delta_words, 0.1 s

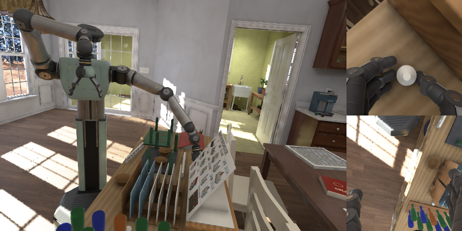R -451 202 1020, 0 100 0, 97 0 25, 126, tips 0 -75 145, 23 74 147, 0 74 147, -23 74 147. L 245 683 1109, 26 91 -32, -80 2 -60, 25, tips 0 23 145, 23 -20 147, 0 -20 147, -23 -26 146. Base. Camera 709, 2 27 96, 100 -9 0

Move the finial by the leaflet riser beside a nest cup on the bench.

R right 1 near 1 L left 4 down 5 near 2 tipleft 1 close 16t500490500i500505500m500506499r500512500 B500500500
